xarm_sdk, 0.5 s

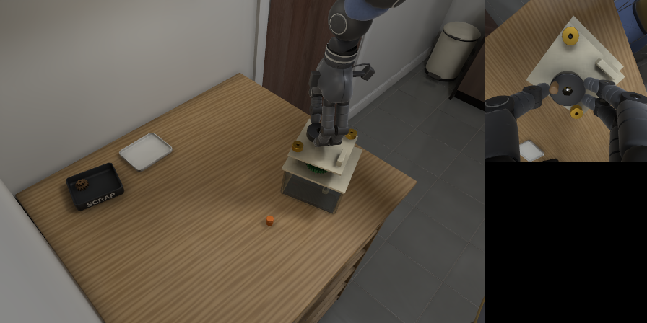R 626 -174 191, 1 1 -100, -75 66 0, 52, tips 0 -37 176, 15 37 178, -15 37 178. Base. Camera 386 428 754, 41 -53 -74, -77 -63 3
arm.set_servo_cartesian([626.1, -174.2, 190.7, -179.9, 0.6, -131.4])
arm.set_gripper_position(288)
arm.move_thumb(0.0, -37.2, 176.4)
arm.move_index(15.2, 37.0, 178.2)
arm.move_middle(-15.2, 36.9, 178.1)
base.move(0.0, 0.0, 0.0)

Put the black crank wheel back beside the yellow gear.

arm.set_servo_cartesian([624.0, -175.4, 189.7, -179.9, 0.7, -132.7])
arm.set_gripper_position(205)
arm.move_thumb(0.0, -28.5, 174.7)
arm.move_index(15.2, 29.8, 177.0)
arm.move_middle(-15.2, 30.7, 177.1)
